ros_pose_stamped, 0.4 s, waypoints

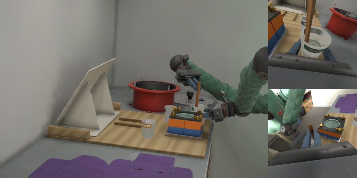R 617 -443 183, -19 91 -37, 98 20 0, 11. L 602 -449 50, 82 -47 -32, -50 -87 0, 67. Base. Camera 1299 1448 576, -20 -96 -21, -98 19 7
right_pose: {position: {x: 0.6175, y: -0.4428, z: 0.1828}, orientation: {x: -0.524, y: -0.640, z: -0.355, w: 0.435}}
right_gripper: {position: 0.0107}
left_pose: {position: {x: 0.6016, y: -0.4490, z: 0.0504}, orientation: {x: 0.786, y: -0.211, z: 0.562, w: 0.150}}
left_gripper: {position: 0.0675}
base: {forward: 0.0000, left: 0.0000, turn_left: 0.000}

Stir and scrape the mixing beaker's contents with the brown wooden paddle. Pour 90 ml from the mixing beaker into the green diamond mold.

right_pose: {position: {x: 0.6027, y: -0.5028, z: 0.1825}, orientation: {x: -0.525, y: -0.640, z: -0.357, w: 0.433}}
right_gripper: {position: 0.0002}
left_pose: {position: {x: 0.5997, y: -0.4494, z: 0.0513}, orientation: {x: 0.785, y: -0.212, z: 0.563, w: 0.149}}
left_gripper: {position: 0.0640}
base: {forward: -0.0002, left: 0.0001, turn_left: 0.001}
